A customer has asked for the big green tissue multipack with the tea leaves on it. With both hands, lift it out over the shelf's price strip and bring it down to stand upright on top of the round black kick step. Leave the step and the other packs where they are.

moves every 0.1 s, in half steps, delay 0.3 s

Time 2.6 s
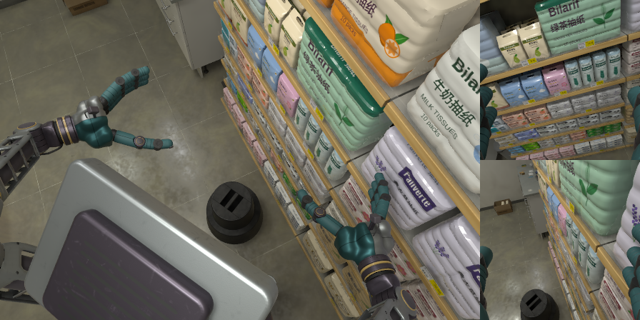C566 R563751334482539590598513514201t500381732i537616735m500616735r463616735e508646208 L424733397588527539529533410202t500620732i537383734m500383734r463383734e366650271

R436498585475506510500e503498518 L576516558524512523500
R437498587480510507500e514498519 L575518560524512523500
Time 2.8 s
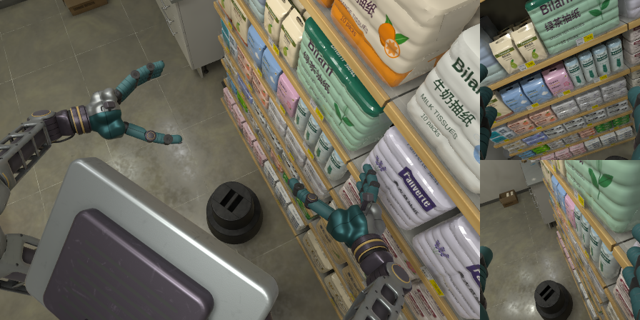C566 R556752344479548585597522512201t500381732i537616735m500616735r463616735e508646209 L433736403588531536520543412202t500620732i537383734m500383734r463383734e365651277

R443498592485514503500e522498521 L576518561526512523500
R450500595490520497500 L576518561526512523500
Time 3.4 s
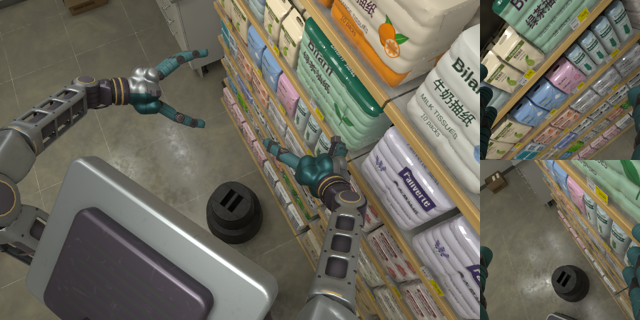C566 R540755374488563577596528492201t500381732i537617735m500616735r463616735e514645217 L457744423585544529491565425202t500620732i537383734m500383734r463383734e366656299

R501486502506506495500 L507496503507498503500
R500488500505504497500 L507494500507500503500
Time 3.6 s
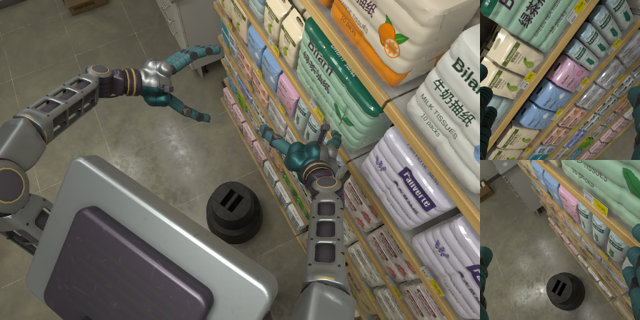C566 R538755382497562579596524484201t500381732i537616735m500616735r463616735e518646219 L463746429584548528484569430202t500620732i537383734m500383734r463383734e367658305

R501492504506502498500 L509500506
R504494509504504499500 L513504511504500502500
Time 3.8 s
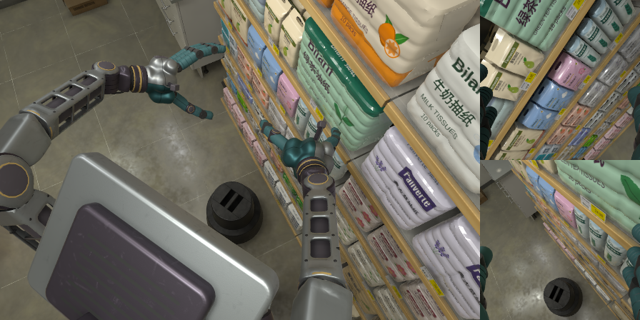C566 R538754383500560580596523482201t500381732i537617735m500616735r463616735e518646218 L463746430583548528483570431202t500620732i537383734m500383734r463383734e368658305

R506496508503504498500e547510501 L514502510504502502500
R503494508503504498500e546510502 L511500509503502505500
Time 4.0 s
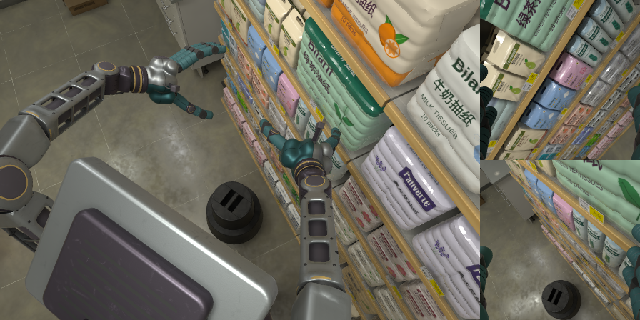C566 R538753383502559581596522482201t500381732i537617735m500616735r463616735e520646218 L464746430583548529482571432202t500620732i537383734m500383734r463383734e368658306

R497494507503504498500e545510505 L509498506503502505500
R499496506503504498500e537508510 L508498504
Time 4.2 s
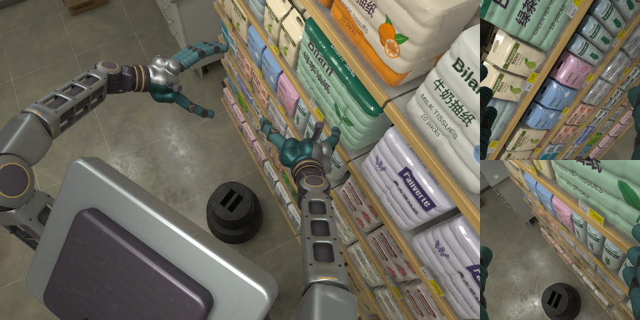C566 R539754384504558581595522480201t500381732i537617735m500616735r463616735e524647217 L465747432582549529481572433202t500620732i537383734m500383734r463383734e368658307

R499494506503504498500e525506511 L509500506504500502500
R502496506503504498500e519504513 L509502506504502502500
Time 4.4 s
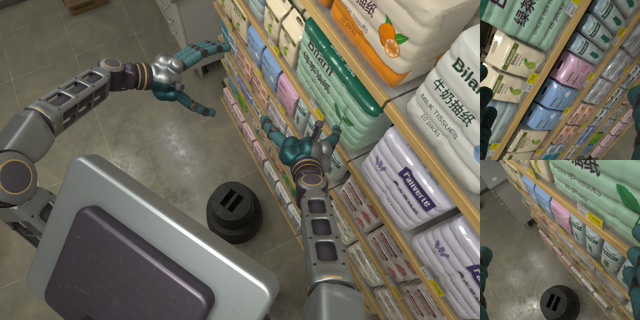C566 R539754386505558582595521479201t500381732i537616735m500616735r463616735e528648217 L467747433582550528479572434202t500620732i537383734m500383734r463383734e369659309

R500494507503504498500e517504513 L510500507504502502500
R501492509505506497500e516504516 L514502512505504504500
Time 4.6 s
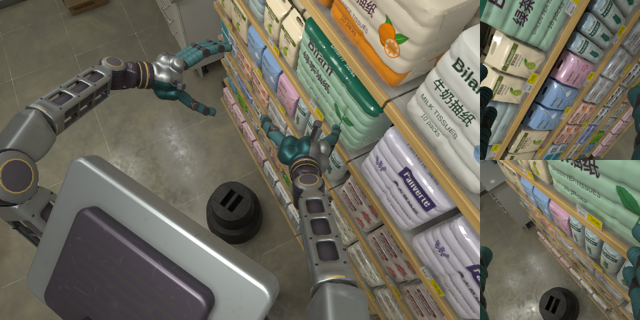C566 R539754386507557582595520478201t500381732i537616735m500616735r463616735e530648218 L467747434581550529478573435202t500620732i537383734m500383734r463383734e369659310

R503486515510514490500e521504526 L532510531511508512500
R509480523517522486500 L553518553518514519500
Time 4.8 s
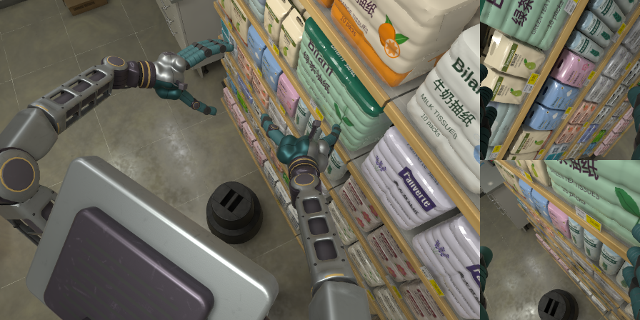C566 R539753387509556582595520477201t500381732i537617735m500616735r463616735e532649219 L468748435581551529477573436202t500620732i537383734m500383734r463383734e369659311

R509472523523526484500 L566524571522518524500
R510468517524526483500 L566528575522518524500
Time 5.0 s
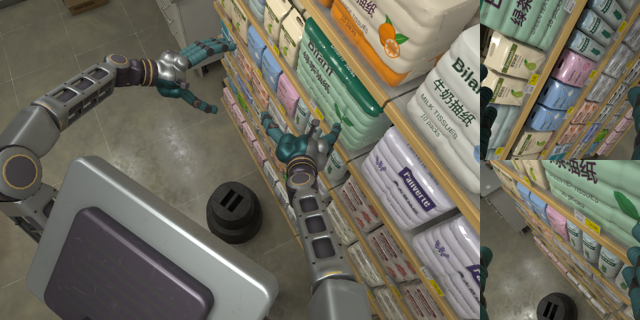C566 R540752389514553583595518473201t500381732i537617735m500617735r463616735e533649220 L471749438580552528472575440202t500620732i537383734m500383734r463383734e371661315

R510464503524524483500 L562526573524516523500
R509460491526524484500 L559522568524514520500
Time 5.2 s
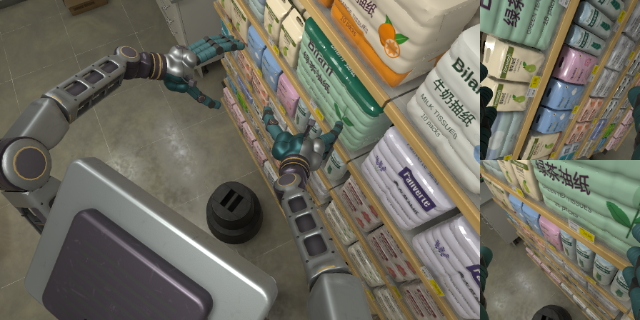C566 R541750392525546585593514465201t500381732i537617735m500617735r463617735e536649225 L478752445578557526461576448202t500620732i537383735m500383734r463383734e375664323

R506460481526522484500 L553520563521512519500
R505462479524520485500 L548520559520512518500
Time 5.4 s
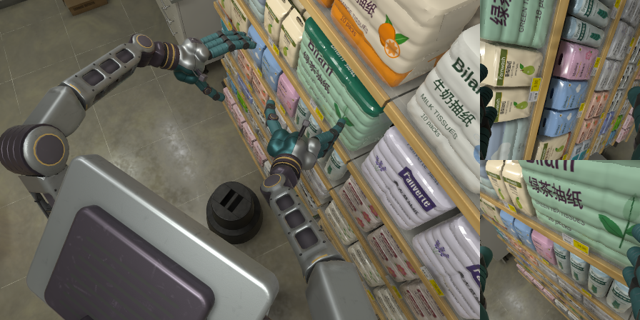C566 R543746393536537586590511458201t500381732i537617735m500617735r463616735e538650230 L484756454575562524451576457202t500620732i537383734m500383734r463383734e381669332

R506472481519516489500 L539516548516508516500
R502478486514512492500 L526510536513504511500
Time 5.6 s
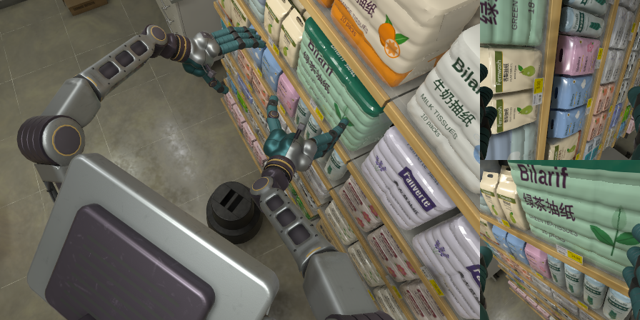C566 R544742392544527585587511452201t500381732i537617735m500617735r463616735e540651234 L490759461571566524443574465202t500620732i537383735m500383734r463383734e387673339

R502486489 L512502516
L501498502506498501500
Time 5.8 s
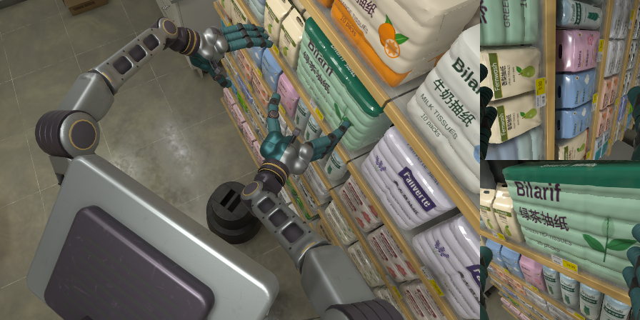C566 R544739390550520584584510447201t500381732i537617735m500617735r463616735e541652238 L494761466568569523437572472202t500620732i537383735m500383734r463383734e392677344

L497494495
hold
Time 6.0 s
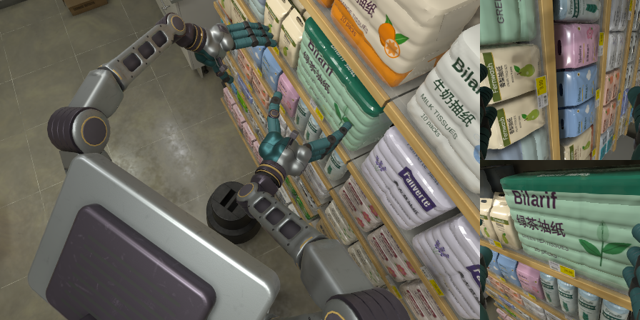C566 R545738389552517583583511446201t500381732i537617735m500617735r463616735e541652241 L496763469567570524435571474202t500620732i537383735m500383734r463383734e395678346

hold
hold
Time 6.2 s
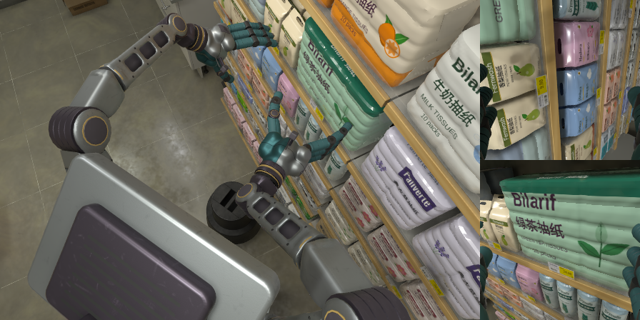C566 R545737388553516583583510445201t500381732i537617735m500617735r463616735e541652241 L496762469567570525435572475202t500620732i537383735m500383734r463383734e394677346

L500498497
R499494496
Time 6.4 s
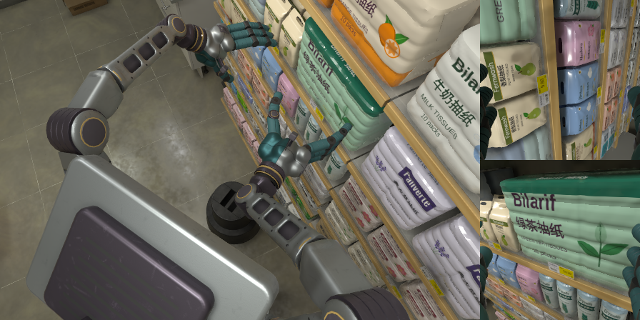C566 R545737388553516583583510445201t500381732i537617735m500617735r463616735e542652241 L496762469567570526435572475202t500620732i537383735m500383734r463383734e394677345

R499494496
hold
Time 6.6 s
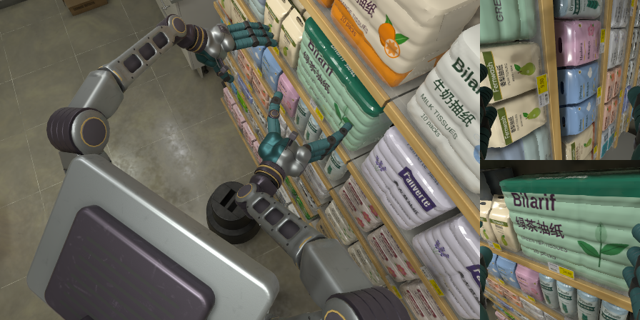C566 R545738389553516583583510445201t500381732i537617735m500617735r463616735e542652241 L496762469567570526435572475202t500620732i537383735m500383734r463383734e394677345

hold
hold
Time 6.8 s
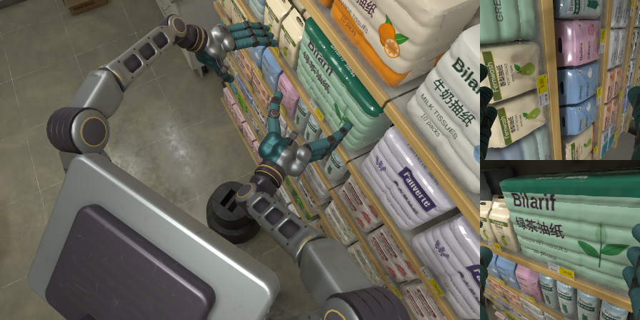C566 R545737389553516583583510445201t500381732i537617735m500617735r463616735e541652241 L496762469567570526435572475202t500620732i537383735m500383734r463383734e394677345

Lt500517491i500486494m500486494r500486494
Lt500519489
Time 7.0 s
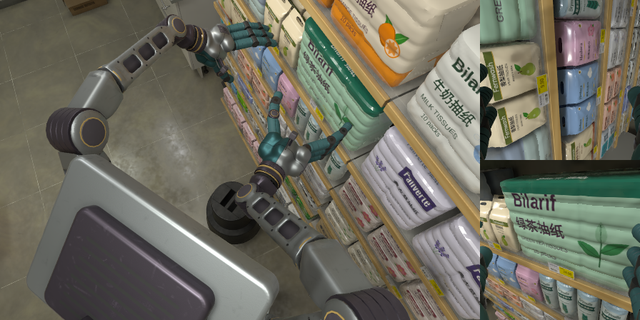C566 R545737389553516583583510445201t500381732i537617735m500617735r463616735e542652241 L496762469567570526435572475202t500620732i537383735m500383734r463383734e394677345

Lt500519489i500487494m500487494r500487494
Lt500518488i500487493m500487493r500487493
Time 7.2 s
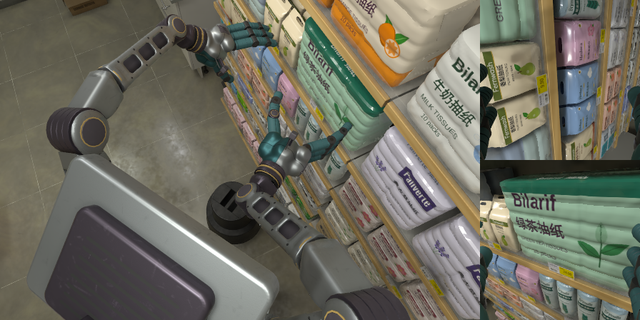C566 R545737389553516583583510445201t500381732i537617735m500617735r463616735e542652241 L496762469567570526435572475202t500622731i537380733m500380733r463380733e394677345

Lt500514490i500487493m500487493r500487493
Lt500512491i500487492m500487492r500487492
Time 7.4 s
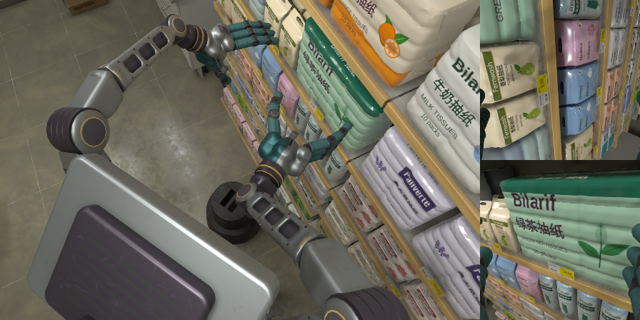C566 R545737389553516583583510445201t500381732i537617735m500617735r463616735e542652241 L496762469567570526435572475202t500636723i537370729m500370729r463370729e394677345

Lt500506495i500487492m500487492r500487492
Li500488492m500488492r500488492
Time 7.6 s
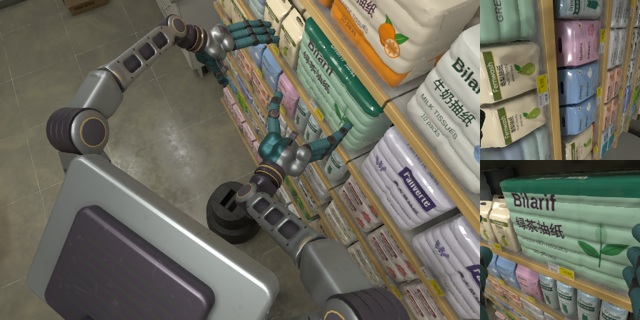C566 R545737389553516583583510445201t500381732i537617735m500617735r463616735e542652241 L496762469567570526435572475202t500645716i537362724m500362724r463362724e394677345

Li500488491m500488491r500488491
Lt500501499i500489491m500489491r500489491
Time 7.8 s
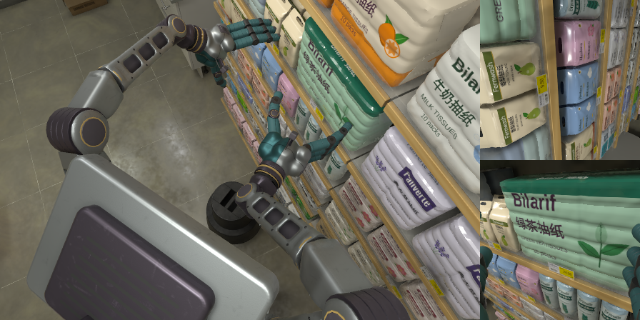C566 R545737389553516583583510445201t500381732i537617735m500617735r463616735e542652241 L496762469567570526435572475202t500650712i537354720m500354720r463354720e394677345

Li500490491m500490491r500490491
hold
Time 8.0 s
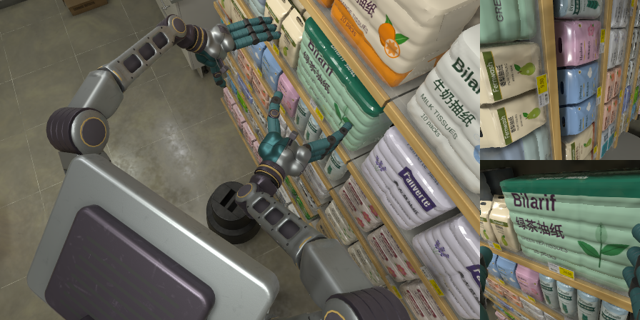C566 R545737389553516583583510445201t500381732i537617735m500617735r463616735e542652241 L496762469567570526435572475202t500651712i537347715m500346715r463346715e394677345

hold
hold
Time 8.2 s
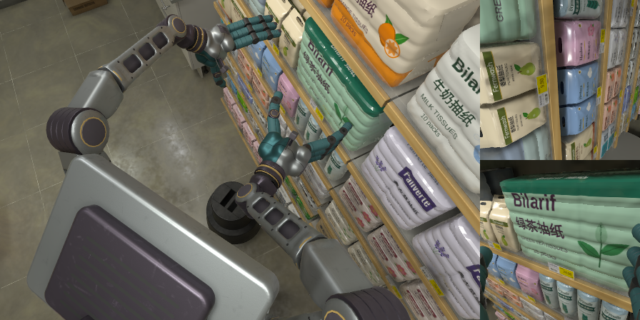C566 R545737389553516583583510445201t500381732i537617735m500617735r463616735e542652241 L496762469567570526435572475202t500651712i537340709m500340709r463340709e394677345

L499494496i500499500m500499500r500499500
L501492494
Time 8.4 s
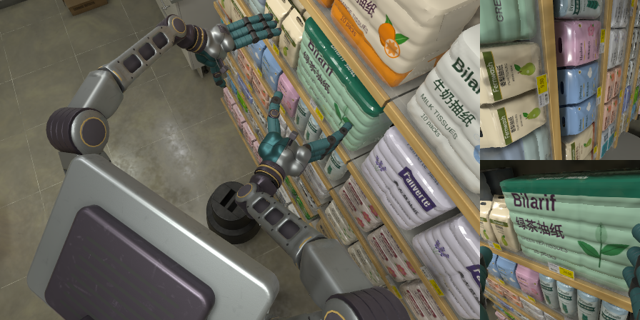C566 R545737389553516583583510445201t500381732i537617735m500617735r463616735e542652241 L496762469567570526435572475202t500651711i537337706m500337706r463337706e394677345

hold
hold
hold
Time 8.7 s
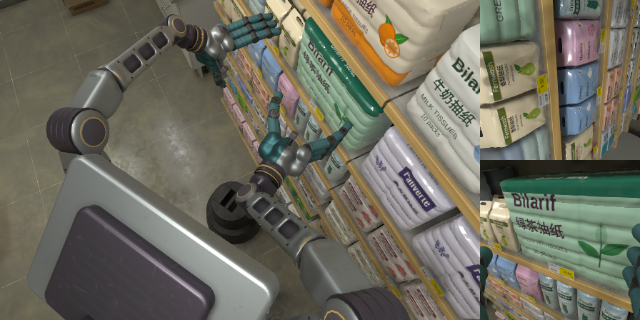C566 R545737389553516583583510445201t500381732i537617735m500617735r463616735e542652241 L496762469567570526435572475202t500651711i537336705m500336705r463336705e394677345

Rt500495498i500505498m500505498r500505498
Rt500482490i500514494m500514494r500514494
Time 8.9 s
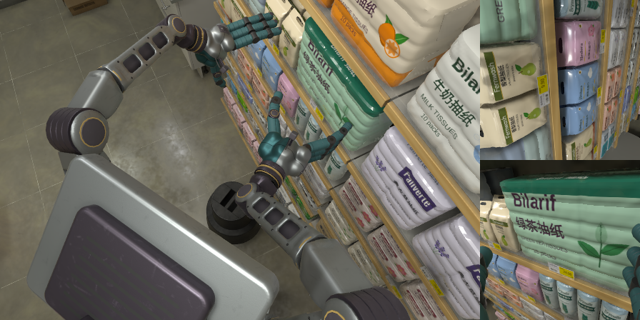C566 R545737389553516583583510445201t500381732i537617735m500617735r463616735e542652241 L496762468567570526435572475202t500651711i537336706m500336706r463336706e394677345

Rt500481489 L499496496
Rt500481489i500513494m500513494r500513494
Rt500482488i500513493m500513493r500513493
